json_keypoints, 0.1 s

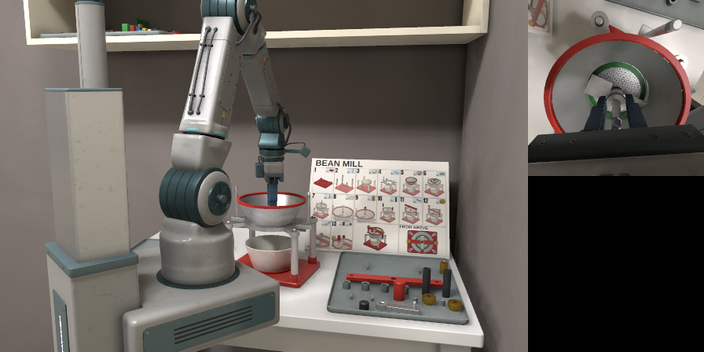R 389 191 185, 0 0 -100, -50 -86 0, 28. Base. Camera -402 -861 495, 58 80 -17, 81 -59 0
{"arm": {"points": [388.4, 190.9, 304.6, 400.8, 212.4, 184.7, 376.4, 170.6, 184.5]}, "base": [0.0, 0.0, 0.000]}

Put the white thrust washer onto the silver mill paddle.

{"arm": {"points": [388.1, 191.1, 299.8, 393.5, 200.4, 179.9, 383.3, 183.0, 179.7]}, "base": [0.1, 0.0, 0.000]}
